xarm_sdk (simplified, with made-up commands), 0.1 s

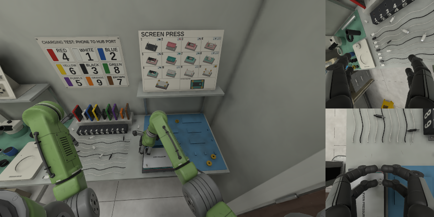R 469 131 78, -5 38 -93, 99 11 0, 6, tips 18 -11 131, 18 11 130, -18 13 131, -18 -12 131. L 417 505 223, 19 47 -86, -26 -82 -50, 126, tips 18 74 147, 18 -74 146, -18 -74 146, -18 74 147. Base. Camera 116 5 715, 74 3 -68, 4 -100 0
right.set_servo_cartesian([469.2, 130.6, 78.0, -179.9, -22.3, 96.5])
right.set_gripper_position(40)
right.move_thumb(18.4, -11.1, 130.6)
right.move_index(18.4, 10.8, 130.4)
right.move_middle(-18.4, 12.6, 131.3)
right.move_ring(-18.4, -12.4, 131.1)
left.set_servo_cartesian([417.1, 505.1, 223.2, -149.7, -2.2, -18.7])
left.set_gripper_position(850)
left.move_thumb(18.4, 74.1, 146.6)
left.move_index(18.4, -73.9, 146.4)
left.move_middle(-18.4, -74.3, 146.5)
left.move_ring(-18.4, 74.0, 146.6)
base.move(0.0, 0.0, 0.0)

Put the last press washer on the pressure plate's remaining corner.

right.set_servo_cartesian([469.2, 130.5, 73.3, -179.9, -22.3, 96.5])
right.move_index(18.4, 11.3, 130.2)
right.move_middle(-18.4, 0.6, 124.3)
right.move_ring(-18.4, -0.4, 124.2)
left.set_servo_cartesian([417.1, 505.0, 223.3, -149.7, -2.3, -18.7])
left.move_thumb(18.4, 74.0, 146.6)
left.move_index(18.4, -73.7, 146.5)
left.move_middle(-18.4, -74.1, 146.5)
left.move_ring(-18.4, 74.1, 146.5)
base.move(-0.1, 0.0, 0.0)
